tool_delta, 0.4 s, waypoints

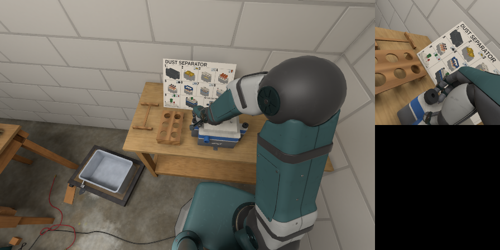R 53 673 436, -1 100 0, -28 -1 96, 36, tips 15 23 124, 22 78 126, 4 70 125. Base. Head 21 58. Camera 826, 0 85 53, 100 0 0

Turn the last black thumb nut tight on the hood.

R490514501501500501495t500500500i499491499m500500500 B500500500
